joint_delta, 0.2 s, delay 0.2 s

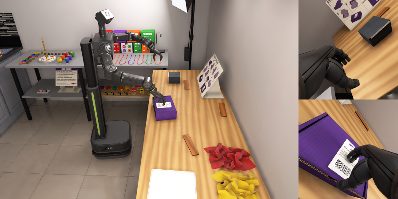R joints 29 77 -39 71 -97 46 170, 485 -596 89, -10 -7 -99, 99 -6 -10, 61, tips 12 4 104, 20 81 104, 6 75 105, -8 34 55, -18 33 50. L joints 77 48 -84 107 51 -65 55, 564 154 167, 0 0 -100, -98 18 0, 50, tips 13 -8 105, 18 -71 105, 4 -71 105, -10 -71 102, -23 -73 92. Torso joints 806. Base. Camera 312 -2126 1037, 6 86 -51, 100 -8 -3

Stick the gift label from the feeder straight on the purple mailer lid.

R572436536379586584282495t500500500i500491501m500501500l500500500 Lt500500500i500499500l500500500 B500500500
